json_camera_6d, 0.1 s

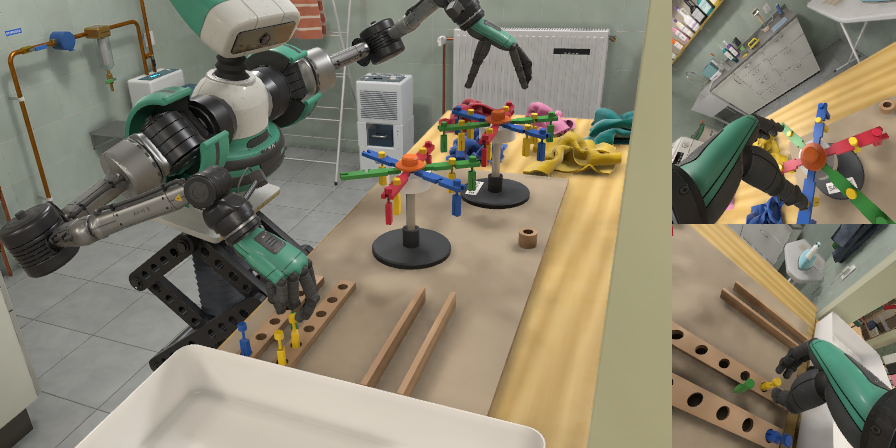R -68 128 990, 7 89 44, 91 13 -40, 21, tips 15 29 125, 24 65 126, 7 65 126, -10 40 66, -21 39 59. L 348 -305 1412, 6 90 44, -97 -5 25, 96, tips 15 12 123, 21 -106 124, 4 -106 125, -13 -107 122, -28 -104 102. Base. Camera 640, -7 -89 -44
{"right": {"position": [-0.068, 0.128, 0.990], "rotation": [0.417, -0.427, 0.802, 0.906, 0.132, -0.402], "gripper": 0.021, "thumb": [0.015, 0.029, 0.125], "index": [0.024, 0.065, 0.126], "middle": [0.007, 0.065, 0.126], "ring": [-0.010, 0.040, 0.066], "little": [-0.021, 0.039, 0.059]}, "left": {"position": [0.348, -0.305, 1.412], "rotation": [-0.248, 0.437, -0.865, -0.967, -0.052, 0.251], "gripper": 0.096, "thumb": [0.015, 0.012, 0.123], "index": [0.021, -0.106, 0.124], "middle": [0.004, -0.106, 0.125], "ring": [-0.013, -0.107, 0.122], "little": [-0.028, -0.104, 0.102]}, "base": [0.000, 0.000, 0.000]}

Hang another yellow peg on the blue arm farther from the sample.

{"right": {"position": [-0.068, 0.134, 0.993], "rotation": [0.418, -0.427, 0.802, 0.906, 0.131, -0.402], "gripper": 0.021, "thumb": [0.015, 0.030, 0.125], "index": [0.024, 0.065, 0.126], "middle": [0.007, 0.065, 0.126], "ring": [-0.010, 0.040, 0.066], "little": [-0.021, 0.039, 0.059]}, "left": {"position": [0.348, -0.305, 1.412], "rotation": [-0.248, 0.437, -0.865, -0.967, -0.052, 0.251], "gripper": 0.096, "thumb": [0.015, 0.012, 0.123], "index": [0.021, -0.106, 0.124], "middle": [0.004, -0.106, 0.125], "ring": [-0.013, -0.107, 0.122], "little": [-0.028, -0.104, 0.102]}, "base": [0.000, 0.000, 0.000]}
